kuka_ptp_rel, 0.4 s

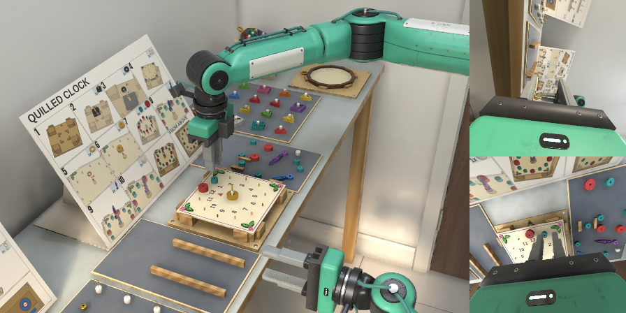R joints 87 14 -88 69 86 -90 58, 695 -31 77, 1 0 -100, -5 -100 0, 19. L joints -10 33 -36 137 -56 -52 158, 476 189 59, 100 1 1, -1 1 100, 44. Torso joints 546. Base. Camera 207 874 768, 36 -75 -55, -91 -42 -3

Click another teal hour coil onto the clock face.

R: PTP_REL {A1 1.80, A2 5.59, A3 0.12, A4 -6.06, A5 1.36, A6 -0.77, A7 -12.69}
R: GRIP(21.9)
L: PTP_REL {A1 0.36, A2 0.14, A3 0.04, A4 0.63, A5 0.84, A6 -0.49, A7 -0.75}
SET_torso({t1 -4.9})
